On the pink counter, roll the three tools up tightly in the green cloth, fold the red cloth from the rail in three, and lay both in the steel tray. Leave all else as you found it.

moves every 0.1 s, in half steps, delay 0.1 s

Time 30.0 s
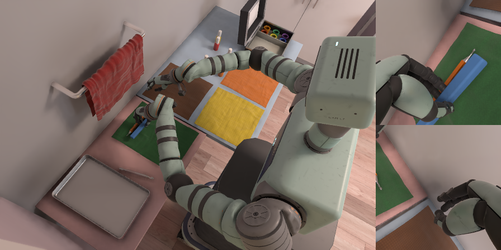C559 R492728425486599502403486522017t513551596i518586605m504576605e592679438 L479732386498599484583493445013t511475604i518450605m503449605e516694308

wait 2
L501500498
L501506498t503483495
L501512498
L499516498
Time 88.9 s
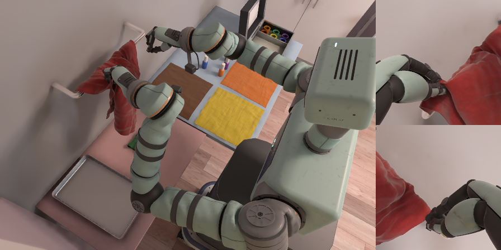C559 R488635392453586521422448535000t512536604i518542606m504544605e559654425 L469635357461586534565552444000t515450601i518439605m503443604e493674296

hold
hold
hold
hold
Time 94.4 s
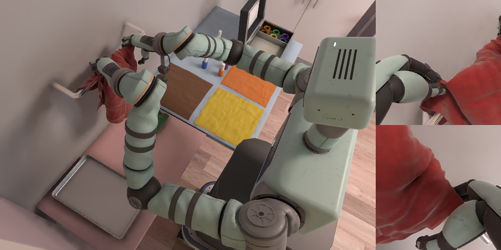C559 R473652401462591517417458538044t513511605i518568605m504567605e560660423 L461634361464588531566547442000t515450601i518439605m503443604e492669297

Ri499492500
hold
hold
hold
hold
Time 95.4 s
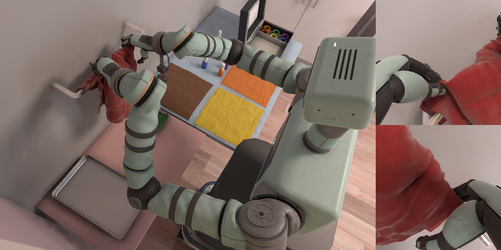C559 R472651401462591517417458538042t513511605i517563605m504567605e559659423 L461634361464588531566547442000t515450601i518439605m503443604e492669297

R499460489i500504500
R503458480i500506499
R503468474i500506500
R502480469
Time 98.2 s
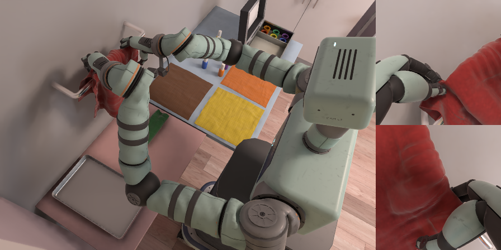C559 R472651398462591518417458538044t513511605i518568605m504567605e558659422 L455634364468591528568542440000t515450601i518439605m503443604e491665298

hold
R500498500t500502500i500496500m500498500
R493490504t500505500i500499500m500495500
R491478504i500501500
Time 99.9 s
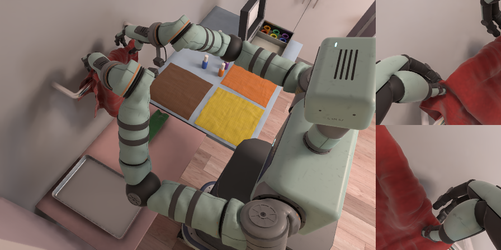C559 R470641398461591518417458537021t513525606i518568606m504551607e555652420 L456634364468591528568543440000t515450601i518439605m503443604e491665298

R502498499t501512497i500494500m500494497
Rt501518494i499490499m500492496
Rt502521492i499489498m500490495
Rt502521492i500492498m501489495
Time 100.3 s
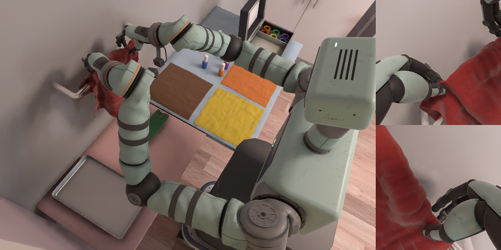C559 R470641398462591518417458537017t513527605i517561605m503551607e555652420 L456634364468591528568542440000t515450601i518439605m503443604e491665298

Rt502524491i500493498m501488495
R502494501t503529487i500492498m501485494
Rt503530486i500493498
Rt503531486m501484493
Ri500494498
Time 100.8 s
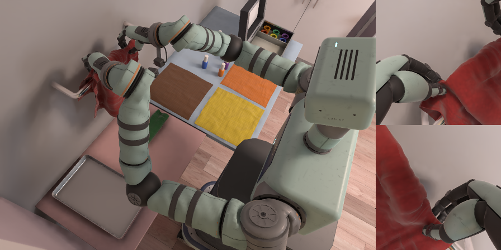C559 R470641397462591518417458537012t513528605i517553603m502551607e555652420 L456634364468591528568542440000t515450601i518439605m503443604e491665298

R502494501m502484493
R502492501
R504490499i500493498
R504488499t503532486
R505486497m501483493
R507484498
R507482498t503533485m502483492
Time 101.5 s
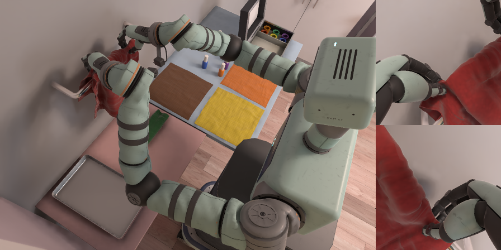C559 R470641397462591518417458537012t513527606i518552603m502551608e555652420 L456634364468591528568542440000t515450601i518439605m503443604e491665298

R504486499t503530486m504483492 L502498499
R502494501t502518491m503490496
R506488500t502517491m501491496
R511482497t501518490i499493498m500490495
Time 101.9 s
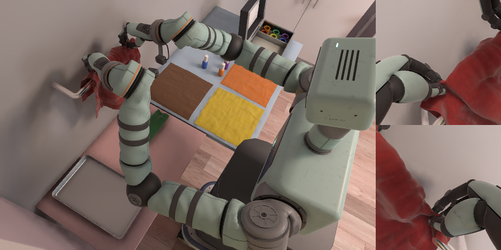C559 R471638397462591518417458537000t515541602i518552603m504543605e555651420 L456634364468591528568542440000t515450601i518439605m503443604e491665298

R514480496t501519490i499492498
R514484496
R509488496i499490497m502492496
Rt501518490m502492496
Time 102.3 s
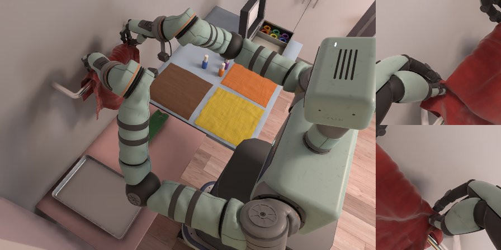C559 R473635397461591518417458537000t515543602i518554604m502540604e554649420 L456634364468591528568543440000t515450601i518439605m503443604e491665298

hold
hold
Rt501518490i500488496
Rm502493496
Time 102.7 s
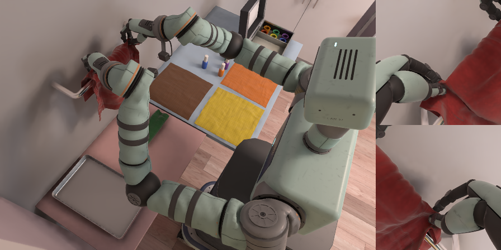C559 R473635397462591518417458537000t515544602i517554604m502538604e554649420 L456634364468591528568542440000t515450601i518439605m503443604e491665298

hold
R504496499
hold
hold
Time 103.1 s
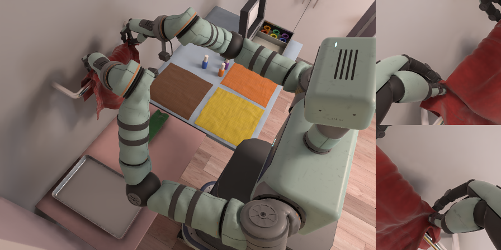C559 R473635397462591518417458537000t516544602i519555604m503538604e554649420 L456634364468591528568542440000t515450601i518439605m503443604e491665298

hold
Rm501493496
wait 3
R509492498 L507492498
R515488498501500502500 L512488495501500502500
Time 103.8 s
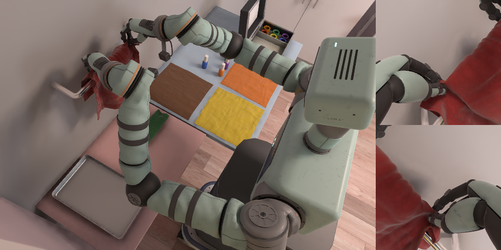C559 R473635397462591518417458537000t516544602i519555604m504538604e554649420 L456634364468591528568542440000t515450601i518439605m503443604e491665298

R524482496501500504500 L518484488503500503500
R532478496503500505500 L525480486505500504500
R538482492504500507500 L532486482505500505500
R544494485504500507500 L539496478504500507500
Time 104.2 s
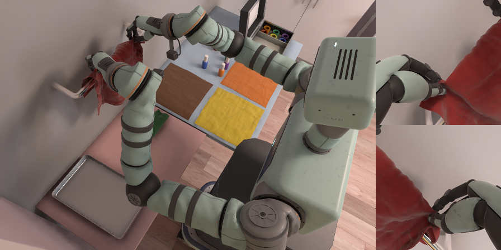C559 R478631396458589519419454536000t516544602i519555604m504538604e555649421 L460631362466589531567546442000t515450601i518439605m503443604e491665298

R548508478502500507500 L547508474505500505500
R551518473502500507500 L549518472507500506500
R550526477505498505500 L553526475507500504500
R544534485507496504500e524530519 L555534482508500502500
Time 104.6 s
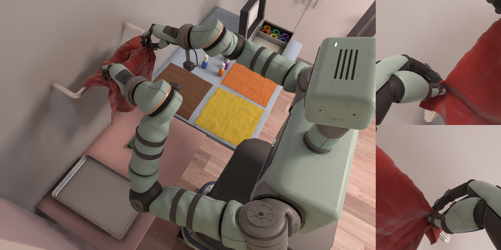C559 R488634392453586521422448535000t516544602i519555604m504538604e558653423 L469634357461585535564552444000t515450601i518439605m503443604e493672296

R533546509508490502500 L556546499511498497500
R520556533509484498500 L560556517513494489500
R511562549510480494500 L562564532516494486500
R507568556512478493500 L562568540519494484500
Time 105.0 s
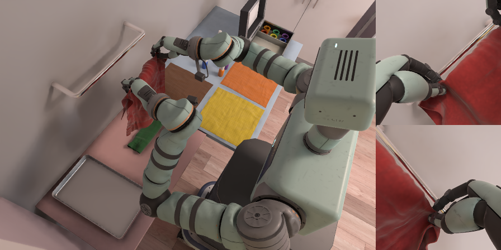C559 R494645395450584522419446524000t516544602i519555604m504538604e567662430 L481645358463583542568555451000t515450601i518439605m503443604e499684295

R503568555512476493500 L561568542519494483500e534548489
R501568550512476493500 L561568542519494483500e522536479
R502566546512476495500 L559568541519494484500e527536485
R500566544512476495500 L557568543519494484500e524528488
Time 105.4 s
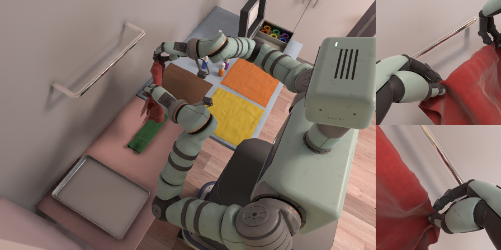C559 R494661408451584521414449504000t516544602i519555604m504538604e584670439 L495661368470580552577553463000t515450601i518439605m503443604e507695294

R501566542512476493500 L557568547519494483500e517520490
R502562538512478493500 L556566551519494484500e509510496
R503560534512478495500 L553564550516494486500e510506503
R502556530511480497500 L546558544516496486500e516510509
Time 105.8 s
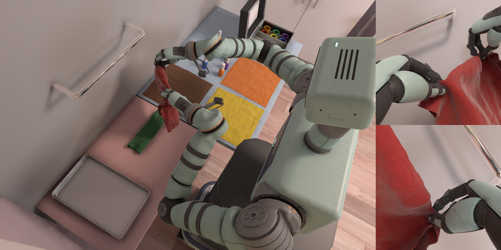C559 R494676417451585521413453484000t516544602i519555604m504538604e597673442 L507676380476575562584548475000t515450601i518439605m503443604e512700293

R502540521509486496500 L537542533513498489500e519512507
R501524513505490497500 L524526519508498492500e516510509
R501510504 L510510507
hold
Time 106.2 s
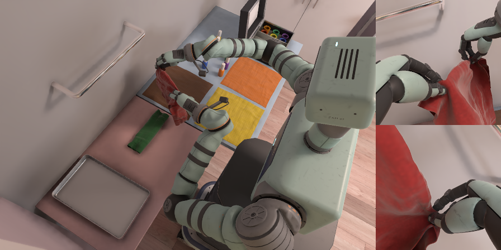C559 R494684422450584520414456473000t516544602i519555604m504538604e603673444 L514684387479571567588544481000t515450601i518439605m503443604e516702294

hold
L501496496
hold
hold
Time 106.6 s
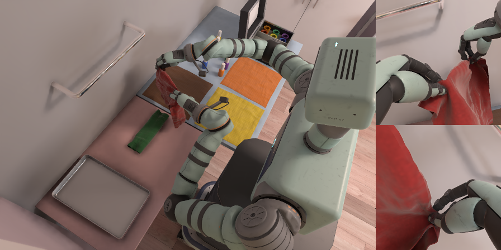C559 R494684422450584520414456473000t516544602i519555604m504538604e604673444 L514685387480571567588544480000t515450601i518439605m503443604e516702295

R499496496 L499498496
R497498495
hold
hold
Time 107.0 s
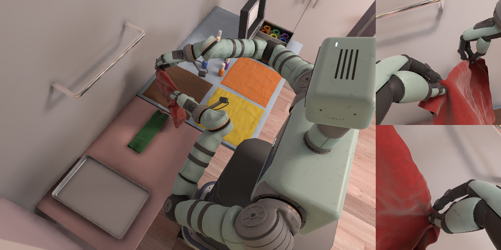C559 R494685422450585520414456473000t516544602i519555604m504538604e603673444 L514685387480571567588544480000t515450601i518439605m503443604e516702294

L501496498
hold
hold
R501496496
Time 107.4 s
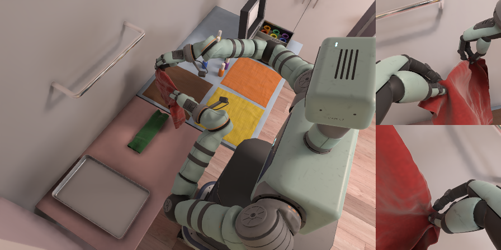C559 R494685422450584520414456473000t516544602i519555604m504538604e603673443 L514685387480571567588544480000t515450601i518439605m503443604e516702295

hold
hold
hold
hold
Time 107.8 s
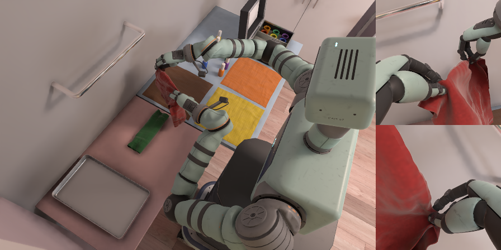C559 R494685422450584520414456473000t516544602i519555604m504538604e603673443 L513685387480571567588544480000t515450601i518439605m503443604e516702295

hold
hold
hold
hold
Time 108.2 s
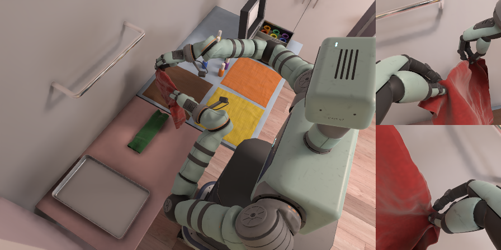C559 R494685422450584520414456473000t516544602i519555604m504538604e603673443 L514685387480571567588544480000t515450601i518439605m503443604e516702295

hold
hold
hold
hold
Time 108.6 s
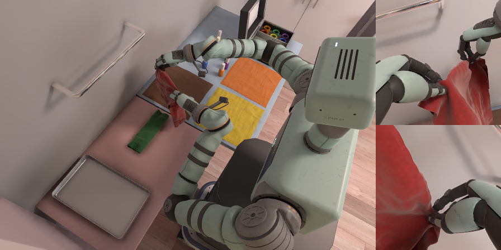C559 R494685422450584520414456473000t516544602i519555604m504538604e603673443 L514685387480571567588544480000t515450601i518439605m503443604e516702295

hold
hold
hold
hold
